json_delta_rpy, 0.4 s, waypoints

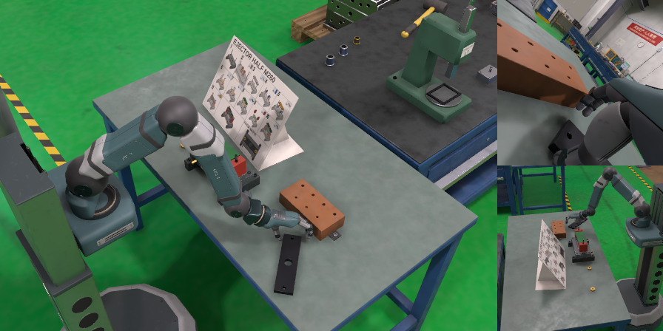R 515 -345 29, 23 -19 -95, 75 -59 30, 69, tips 17 5 124, 24 89 125, 7 89 126. Base. Camera -210 -1077 1411, 42 55 -72, 79 -61 -1

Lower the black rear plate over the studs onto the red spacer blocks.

{"arm": {"position": {"x": -7.2, "y": 0.0, "z": 27.4}, "rotation": {"roll": 0.6, "pitch": 0.6, "yaw": -0.5}, "thumb": {"thumb_x": -1.9, "thumb_y": -0.4, "thumb_z": 0.2}, "index": {"index_x": 0.0, "index_y": 0.2, "index_z": 0.0}, "middle": {"middle_x": 0.0, "middle_y": 0.7, "middle_z": 0.0}}, "base": {"forward": -0.2, "left": 0.0, "turn_left": 0.0}}
